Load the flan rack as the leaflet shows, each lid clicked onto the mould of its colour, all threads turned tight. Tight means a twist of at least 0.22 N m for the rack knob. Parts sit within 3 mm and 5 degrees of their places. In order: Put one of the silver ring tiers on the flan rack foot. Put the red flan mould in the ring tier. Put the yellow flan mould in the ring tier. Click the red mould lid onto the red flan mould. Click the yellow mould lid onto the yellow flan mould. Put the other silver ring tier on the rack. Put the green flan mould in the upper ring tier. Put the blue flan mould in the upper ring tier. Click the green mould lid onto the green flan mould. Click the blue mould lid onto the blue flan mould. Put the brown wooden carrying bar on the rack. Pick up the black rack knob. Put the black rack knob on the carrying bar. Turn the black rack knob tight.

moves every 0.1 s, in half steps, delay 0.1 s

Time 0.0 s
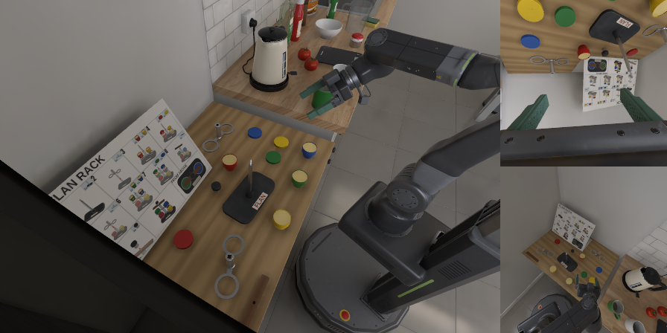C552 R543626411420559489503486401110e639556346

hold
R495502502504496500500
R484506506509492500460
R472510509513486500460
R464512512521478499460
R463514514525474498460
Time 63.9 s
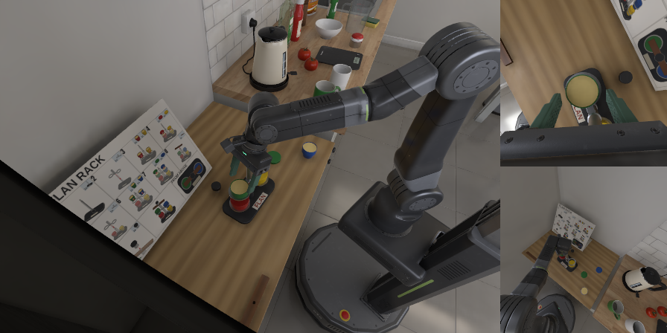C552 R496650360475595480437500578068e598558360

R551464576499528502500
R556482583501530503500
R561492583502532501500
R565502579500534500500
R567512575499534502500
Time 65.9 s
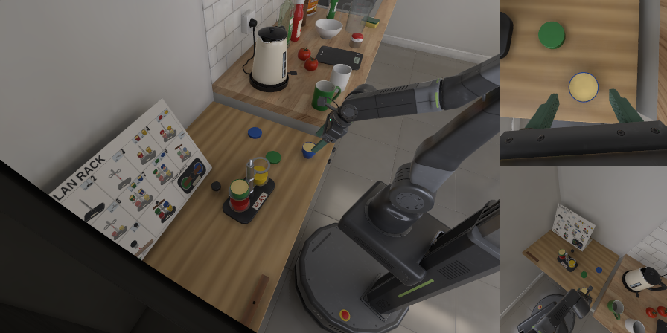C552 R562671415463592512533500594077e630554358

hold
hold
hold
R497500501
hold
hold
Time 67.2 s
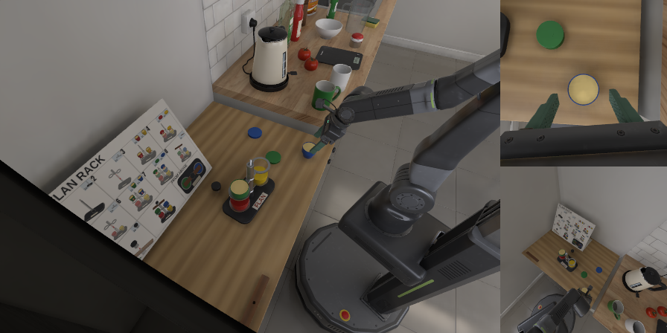C552 R560675416464592513533500594077e624554362

R489530504
R492522503500500500460
R495512502500500500460
R497506501500500500460
R498502499
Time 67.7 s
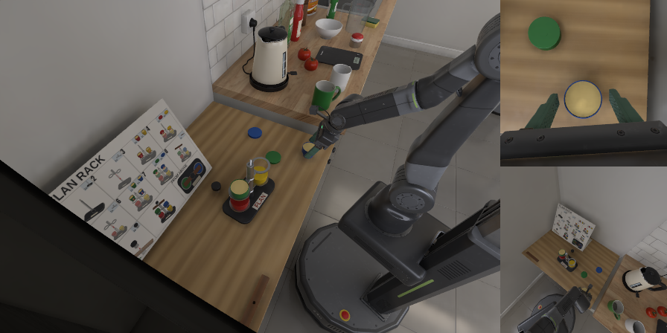C552 R557681417464592512533500594077e617555366

hold
R500500500500500500460
R500500500500500500490
R500500500500500500490
R502500501500500500490
hold
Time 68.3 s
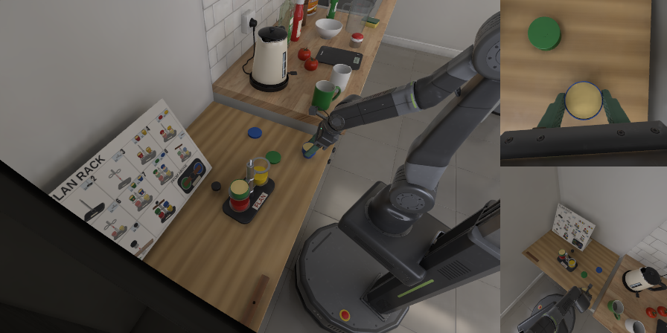C552 R557682417464592512533500594054e617555366

R500500500
hold
hold
R500480500
R495460496
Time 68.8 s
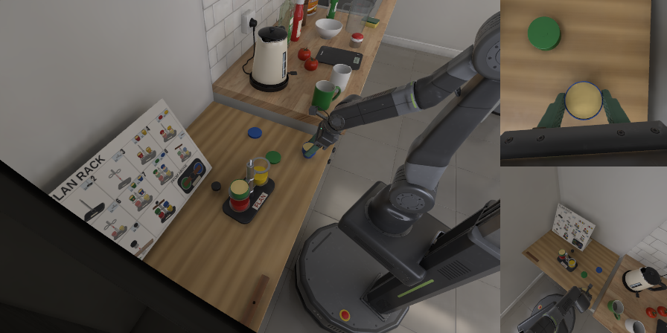C552 R557680417464592513533500594054e618554365

R480442482
R460432468
R444434459500496500500
R436442453499490502500
R429448449499480502500
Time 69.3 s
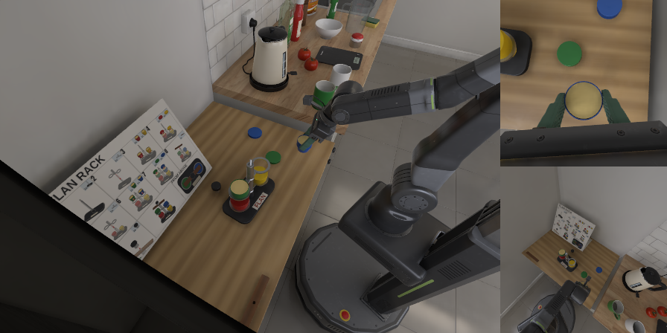C552 R545663408464592512530500595054e628554360

R428448447499474502500
R427452444500470500500
R427456444500468500500
R424462445497468501500
R423468442497470501500
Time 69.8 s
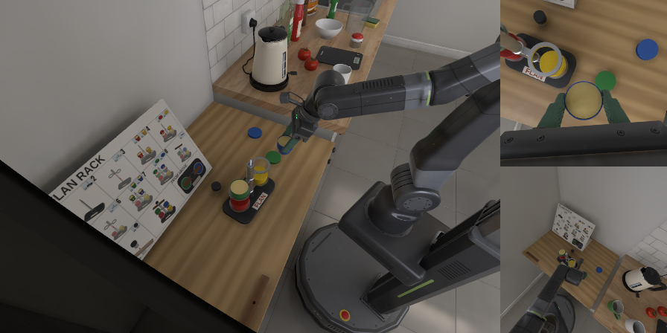C552 R525651393462592501503500600054e624554361

R427484444500476500500
R433496449500482500500
R450506461499490502500
R468512474
R485508489
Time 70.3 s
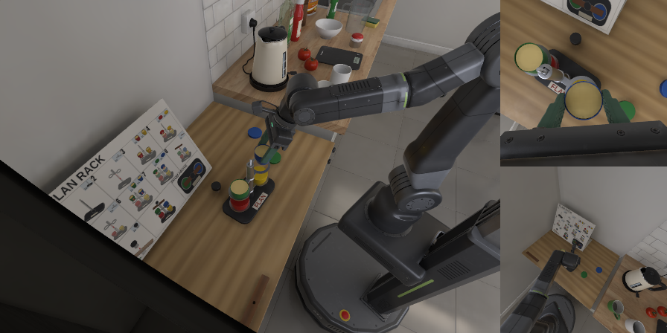C552 R509650381462593496489500599054e612555361

hold
R502498501
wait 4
R504498502
hold
hold
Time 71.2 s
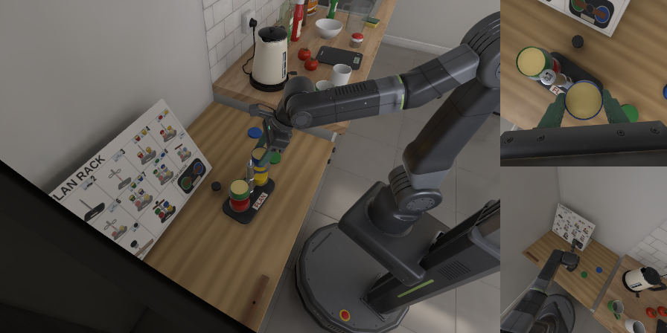C552 R508650380462592496489500599054e611555361

hold
R502512501
R503524499
R501530498
R502532501
R502526501
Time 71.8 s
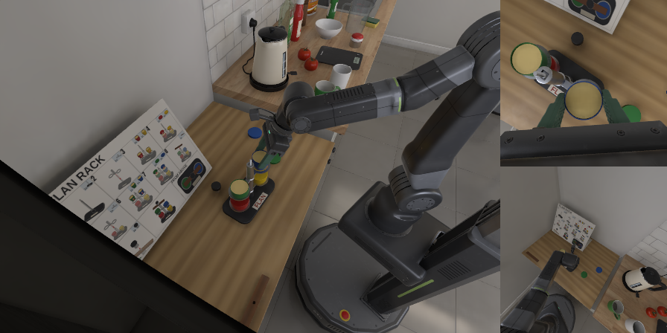C552 R508656380462592496489500599054e608556362

R502518501500500500514
hold
hold
hold
hold
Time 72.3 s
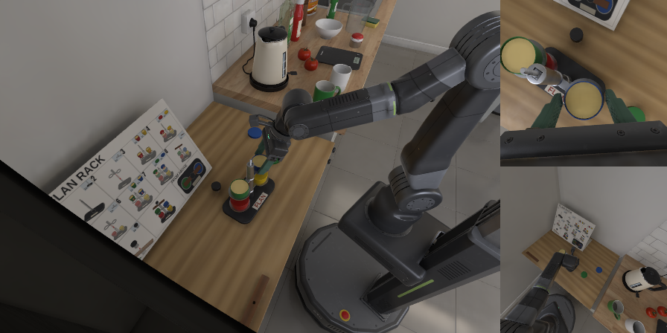C552 R508659380462592496489500599068e606556362

hold
R510480502
R522460506500502500513
R545458526498512499500
R563470549499520497500
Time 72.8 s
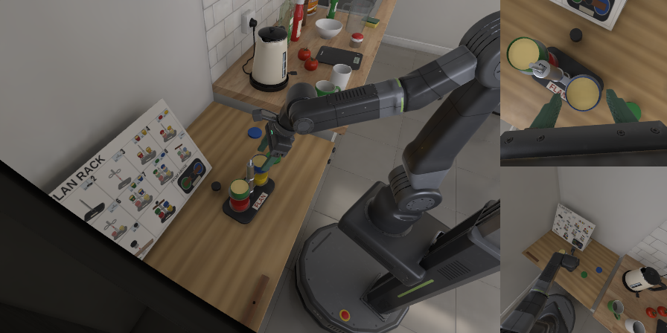C552 R513653383462593497493500600068e614555361

R567498569501526498500
R561530577501530498500
R542560575500532496500
R523578568500532496500
R510584560502526496500
